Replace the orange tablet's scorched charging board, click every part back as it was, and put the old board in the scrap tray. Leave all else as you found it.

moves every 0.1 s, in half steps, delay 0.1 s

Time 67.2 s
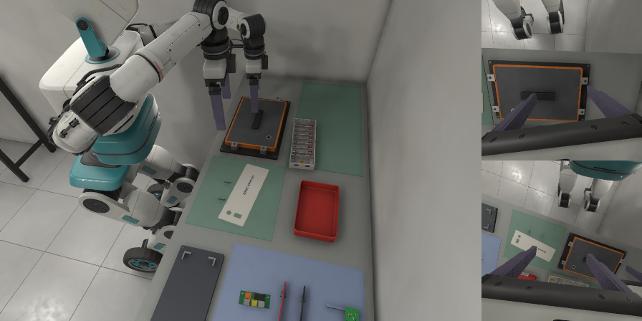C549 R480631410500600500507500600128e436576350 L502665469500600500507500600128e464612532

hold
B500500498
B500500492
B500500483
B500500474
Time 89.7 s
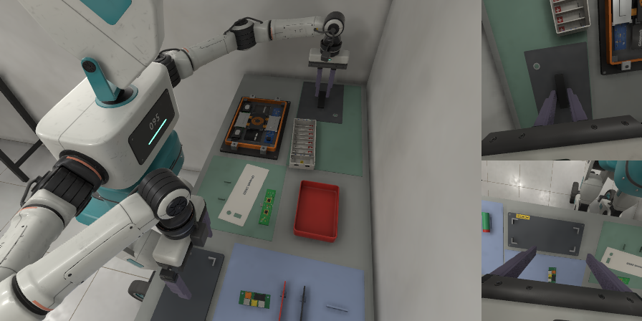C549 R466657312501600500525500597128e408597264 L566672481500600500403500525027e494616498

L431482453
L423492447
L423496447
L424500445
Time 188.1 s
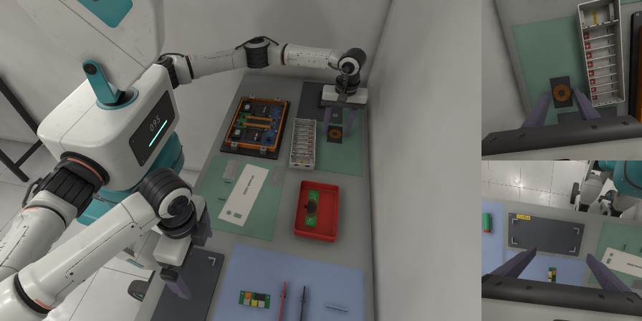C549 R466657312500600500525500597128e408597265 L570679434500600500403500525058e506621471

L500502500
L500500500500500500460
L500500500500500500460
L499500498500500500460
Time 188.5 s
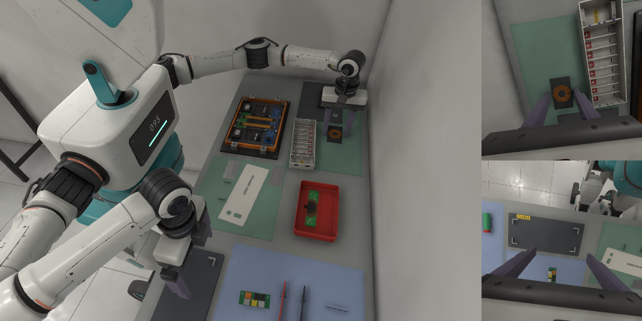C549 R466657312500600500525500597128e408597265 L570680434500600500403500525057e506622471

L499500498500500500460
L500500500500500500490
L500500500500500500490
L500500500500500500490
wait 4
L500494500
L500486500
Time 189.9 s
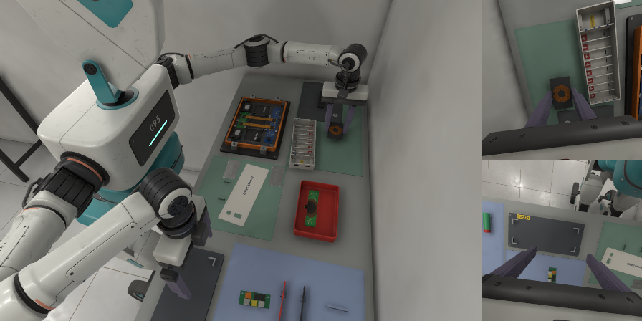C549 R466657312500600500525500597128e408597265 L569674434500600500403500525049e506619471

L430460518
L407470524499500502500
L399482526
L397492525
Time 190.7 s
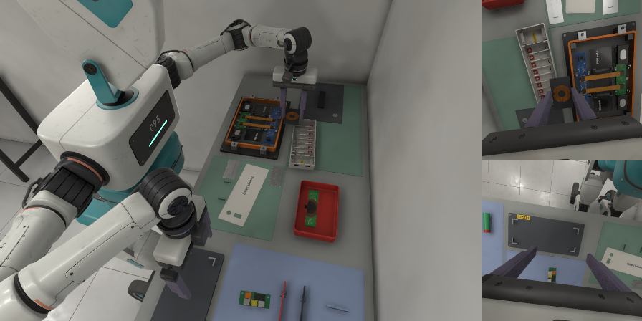C549 R466657312500600500525500597128e408597265 L530666444501600500403501525049e490620502

L397514525e446502553
L401522524e443502549
L420530518
L446532513
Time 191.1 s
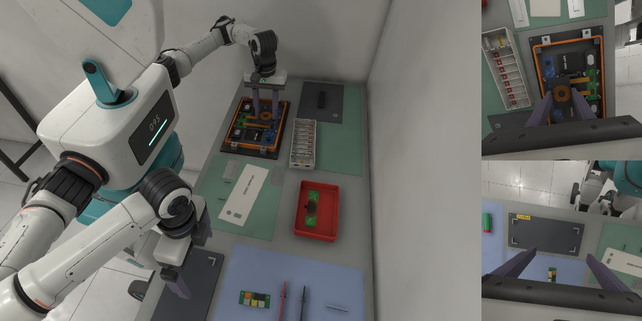C549 R466657312500600500525500597128e408597265 L509669449501600500403501525049e478620514

L473522506
hold
hold
L500500500
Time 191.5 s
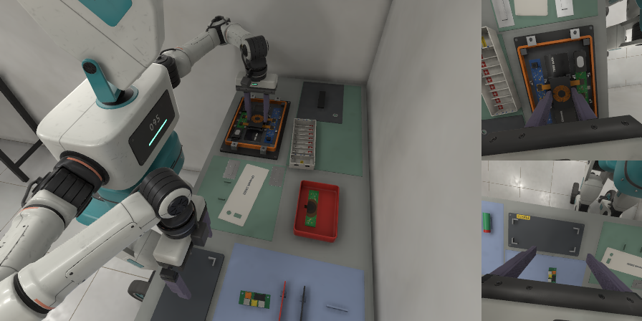C549 R466657312500600500525500597128e408597265 L503673450500600500403500525049e473621518

hold
L501504502505500503500
L501508504508500506500
L501510504506500507500
L501508502
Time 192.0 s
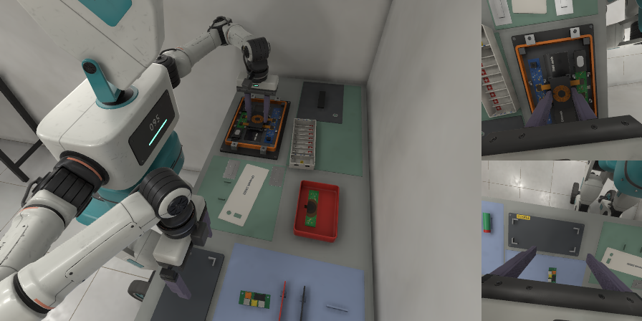C549 R466657312500600500525500597128e408597265 L504674451497600503403497525049e475622516

L499506498498500501500
L499502496496500499500
L499502498496500499500
L502502499496500499500
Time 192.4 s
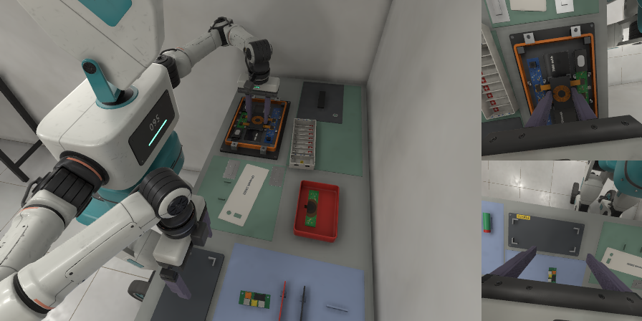C549 R466657312500600500525500597128e408597265 L504675451496600502403496525049e475622517

L500502500497500497500
L500504500498500492500
hold
hold
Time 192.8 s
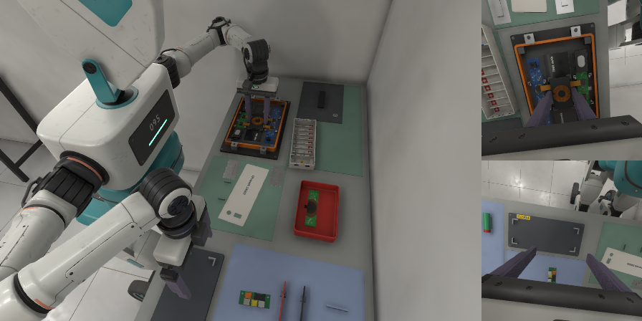C549 R466657312500600500525500597128e408597265 L504676451499600500403499525049e473622518

hold
L500500500500500500510
L500500500500500500504
hold
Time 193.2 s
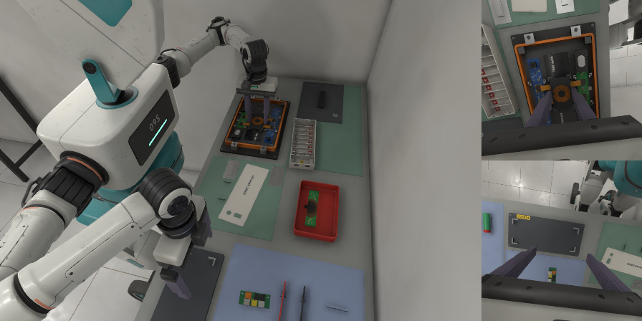C549 R466657312500600500525500597128e408597265 L504676451500600500403500525049e473622518

hold
L500492500
L500478500
L495466491500500500470
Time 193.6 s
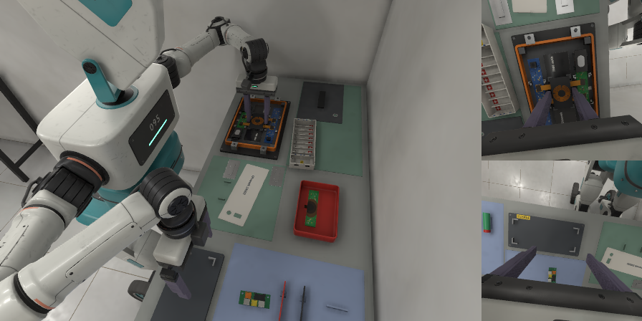C549 R466657312500600500525500597128e408597265 L504674451500600500403500525053e473622518

L488460472
L477466448
L466482422
L460492410
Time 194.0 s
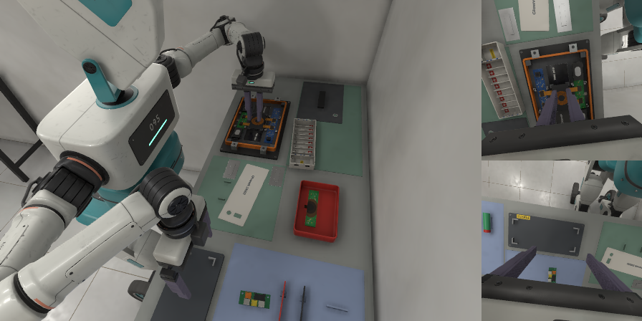C549 R466657312500600500525500597128e408597265 L499667440500600500403500525023e483619510

L458496404e568480425
L458500404
L458502404
L458508404
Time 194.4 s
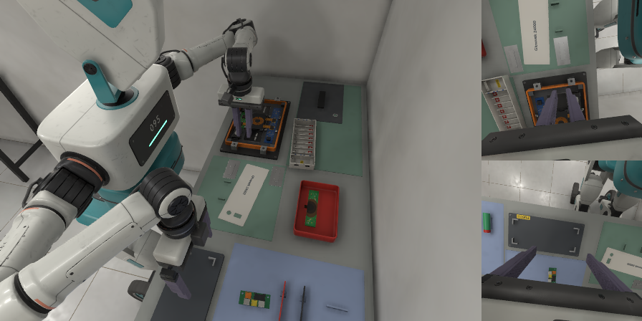C549 R466657312500600500525500597128e408597265 L491666421501600501403500525023e494616496

L459522406
L464534417
L474542437
L485534463
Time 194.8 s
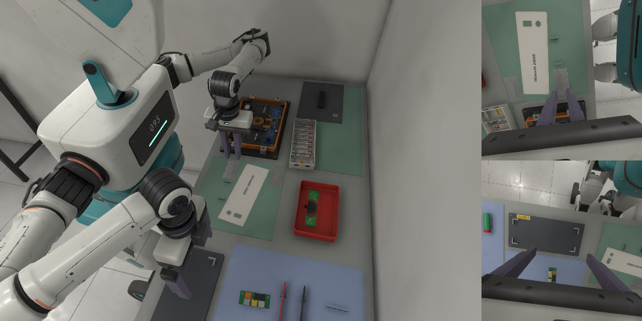C549 R466657312500600500525500597128e408597265 L482673401500600501403500525023e505616471

L494516485
hold
L501500502498500501500
hold
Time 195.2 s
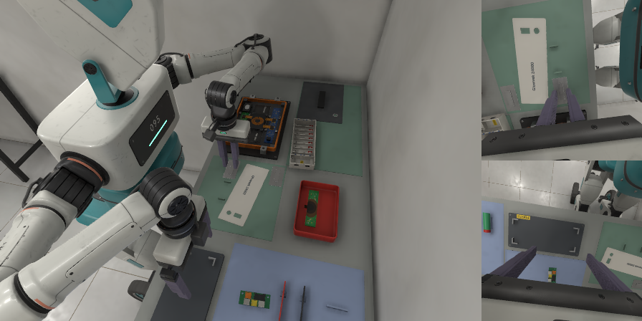C549 R466657312500600500525500597128e408597265 L481675399500600500403500525023e506617469

hold
L502512499
L502524499500502500500
L500524500
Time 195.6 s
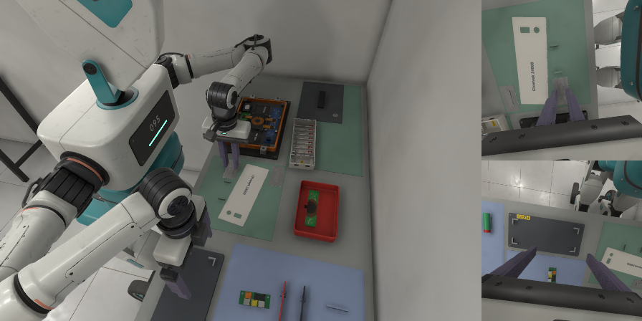C549 R466657312500600500525500597128e408597265 L481677399500600500403500525023e506618469

L500516500
L500508500
hold
hold
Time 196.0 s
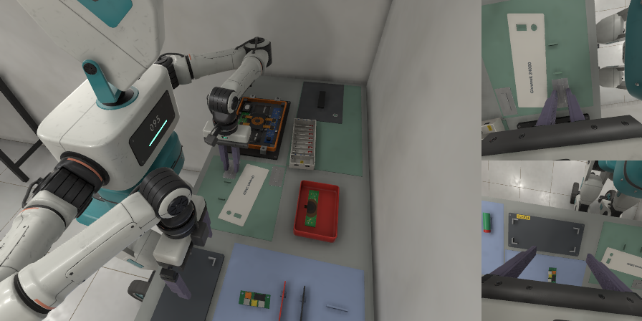C549 R466657312500600500525500597128e408597265 L481680399500600500403500526023e506620469

L500502500500500500477
hold
hold
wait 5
L500496500e499488504
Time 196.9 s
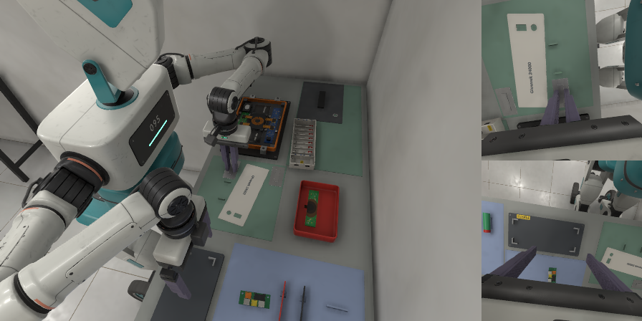C549 R466657312500600500525500597128e408597265 L481680399500600500403500526013e506620469

L500488500e500488500
L500476500e499486498
L501470504
L504462520
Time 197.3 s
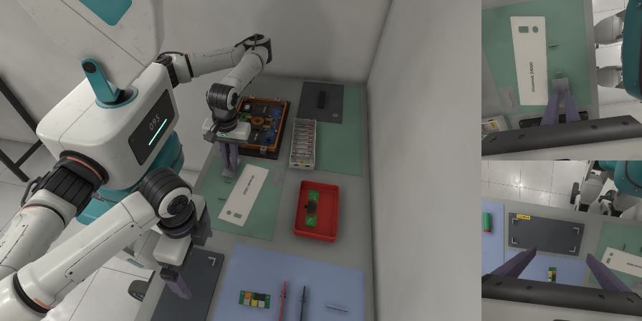C549 R466657312500600500525500597128e408596265 L481676399500600500403500526013e506618469

L506454542
L509458570
L515468591
L516484599
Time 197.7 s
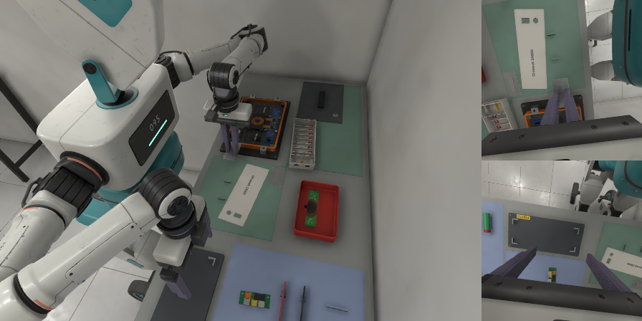C549 R466657312500600500525500597128e408597265 L483667411500600499403500526013e502614480

L516496601
L517500603
L516502601502498499500
L516512601
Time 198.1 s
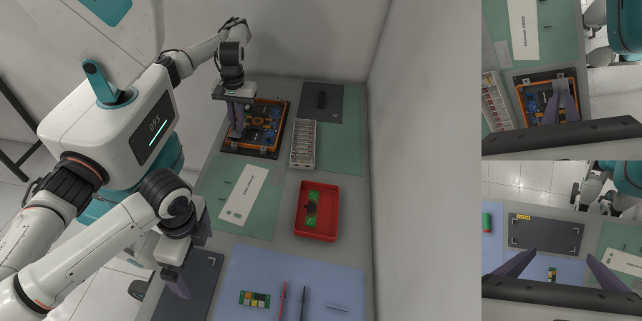C549 R466657312500600500525500597128e408597265 L487666433500600499403500525013e489617504

L515522598
L512530578
L508532552
L505520526
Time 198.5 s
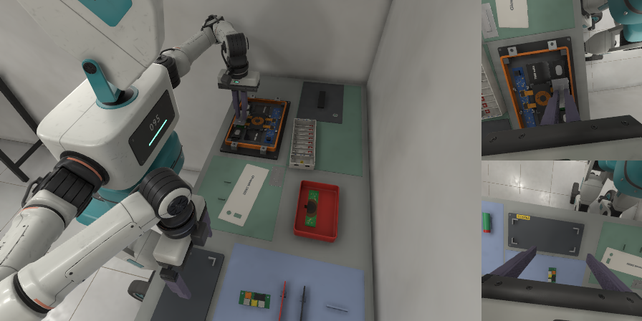C549 R466657312500600500525500597128e408597265 L489671452500600499403500525013e468621521

L502506508
hold
hold
L500506500
L500512500
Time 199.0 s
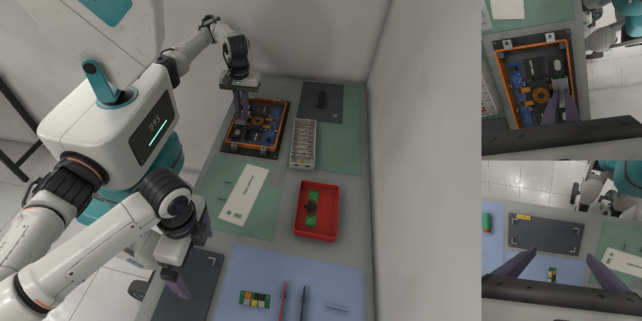C549 R466657312500600500525500597128e408597265 L490673454500600500403500525013e464622523

L500514500
L500514500
L500520500
L501528502
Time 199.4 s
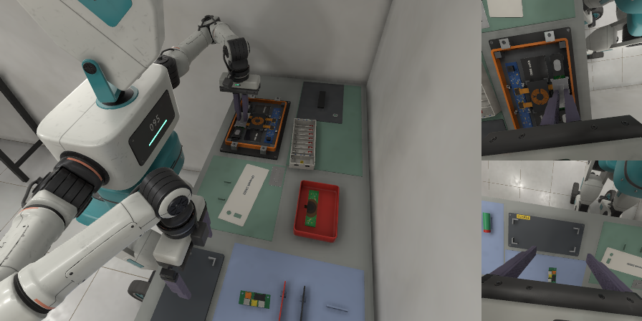C549 R466657312500600500525500597128e408597265 L490675454500600500403500525013e464622523

L501530502
hold
hold
hold
L501514502
